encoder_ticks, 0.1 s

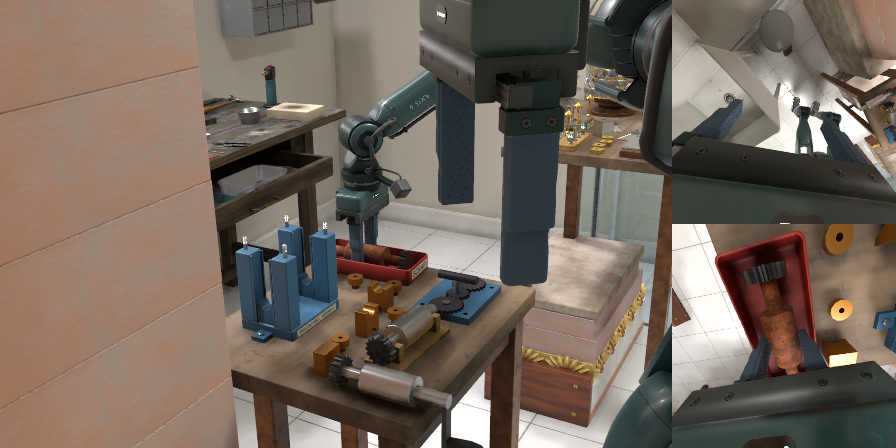R joints 76 77 -105 87 -92 61 47, 396 -502 31, 1 -1 -100, 59 80 0, 39. L joints -27 132 33 84 127 -92 16, 455 382 414, 0 0 -100, 0 -100 0, 110. Torso joints 418. Base. Camera 577 769 561, -10 -93 -35, -99 12 -4
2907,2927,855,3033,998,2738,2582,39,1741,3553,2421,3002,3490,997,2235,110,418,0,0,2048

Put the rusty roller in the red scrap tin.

2903,2927,855,3028,1006,2733,2574,50,1741,3553,2421,3002,3490,997,2235,110,418,0,0,2048
